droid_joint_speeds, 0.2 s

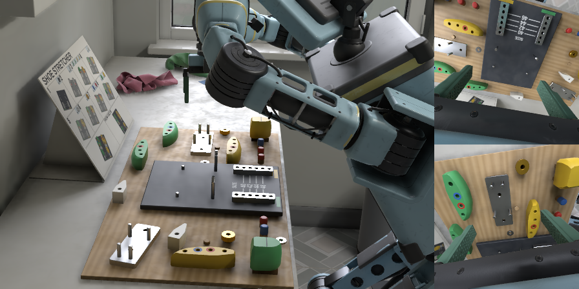R joints 129 63 -82 112 105 -95 134, 465 -293 141, -3 16 -99, -99 -11 1, 110. L joints 143 5 -75 86 -70 108 -93, 430 -36 276, 0 0 -100, 0 100 0, 110. Torso joints 323. Base. Camera 379 1466 757, 3 -92 -39, -100 -5 3

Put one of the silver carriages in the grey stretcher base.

[0.35, -0.26, -0.40, -0.04, -0.05, -0.02, 0.33, 0.00, 0.00, 0.00, -0.01, 0.01, 0.00, -0.01, 0.00, 0.00, 0.005, 0.000, 0.000, 0.00]
